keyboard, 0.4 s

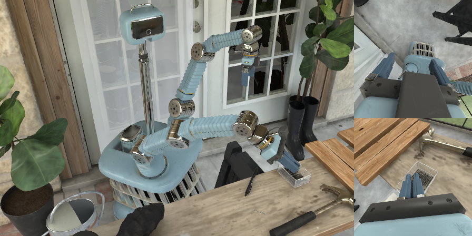R 367 835 902, 74 60 -30, -38 0 -92, 8. L 311 830 1524, 0 100 0, -44 0 -90, 94. Camera 1766, -2 57 82, 100 4 0

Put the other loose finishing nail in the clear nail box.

R> a14 r30 s2 k2 l2
